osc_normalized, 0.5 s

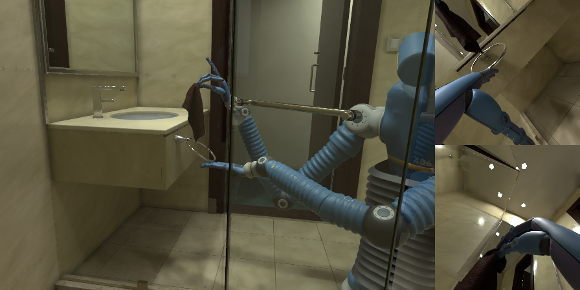R 628 -732 954, 93 -36 11, -10 4 99, 0, tips 15 33 144, 24 49 143, 6 49 142, -19 162 113. L 596 -591 523, 25 -49 -84, -38 75 -54, 116, tips 15 27 139, 27 -161 111, 5 -172 119, -18 -163 112. Camera 1355 408 976, -57 -79 -21, -81 58 2

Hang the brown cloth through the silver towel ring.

[0.001, 0.001, 0.000, 0.000, 0.000, 0.000, 1.00, 0.000, 0.000, 0.000, 0.000, 0.000, 0.000, 0.000, 0.000, 0.000, 0.000, 0.000, 0.000, -0.002, -0.001, 0.005, 0.000, 0.000, 0.000, -1.00, 0.000, 0.000, 0.000, 0.000, 0.000, 0.000, -0.008, -0.013, -0.018, 0.000, 0.000, 0.000]
